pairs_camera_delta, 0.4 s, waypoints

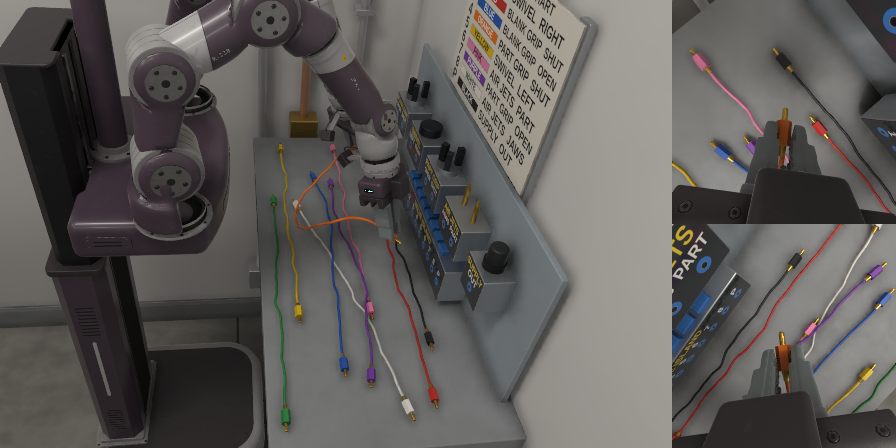R 101 10 1082, 16 85 50, -55 50 -67, 15. L 50 -195 1395, 19 51 84, 74 49 -46, 15. Base. Camera 888, 9 -75 -65

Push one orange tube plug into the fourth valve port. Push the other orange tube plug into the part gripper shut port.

R: position x=+9 y=-30 z=+4 rotation rx=+1.4 ry=-16.9 rz=-19.8 grip=-14 | L: position x=+30 y=+100 z=-75 rotation rx=+0.1 ry=+21.8 rz=+12.8 grip=-14 | base forward=+0 left=+0 turn_left=+0.0
